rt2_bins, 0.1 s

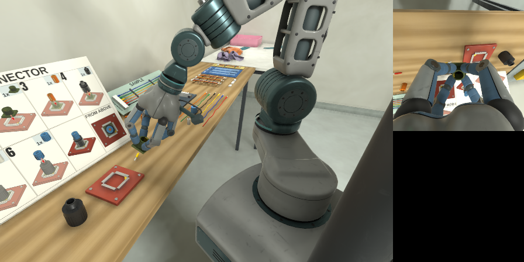R 394 162 98, 28 35 -90, 23 88 41, 23, tips 0 -20 156, 20 0 157, 0 22 157, -22 0 157. Base. Camera -52 361 405, 66 -56 -51, -64 -77 1

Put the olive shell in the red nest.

0 128 136 129 134 143 98 243 128 128 128 128 128 128 128 128 128 128 128 128 128 128 128
